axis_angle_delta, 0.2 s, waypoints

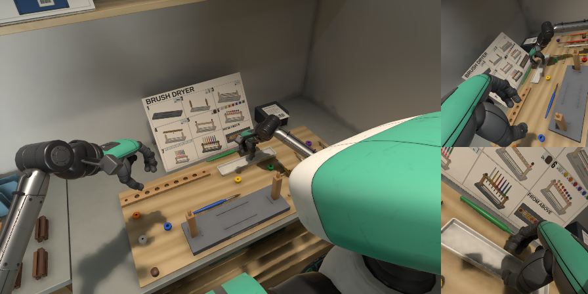R 639 -152 56, -1 0 -100, 100 -1 -1, 33, tips 15 23 124, 24 71 125, 7 71 125, -10 40 66, -21 39 59. L 442 243 328, -1 -23 -97, -70 70 -16, 34, tips 15 -22 124, 23 -72 125, 6 -71 125, -10 -40 66, -21 -39 60. Base. Camera -1 247 763, 68 -30 -66, -44 -89 -5

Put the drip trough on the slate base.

right position: 0.0 0.1 -0.3; rotation: -0.28 -0.96 -0.02 0.3; gripper: 3.3; thumb: 0.0 0.0 0.0; index: 0.0 -0.1 0.0; middle: 0.0 -0.1 0.0; ring: 0.0 0.1 -0.1; little: 0.0 0.0 0.0
left position: 0.0 0.0 0.0; gripper: 3.4; thumb: 0.0 0.1 0.0; ring: 0.0 -0.1 -0.1; little: 0.0 0.0 0.0
base: 0.0 0.0 0.0
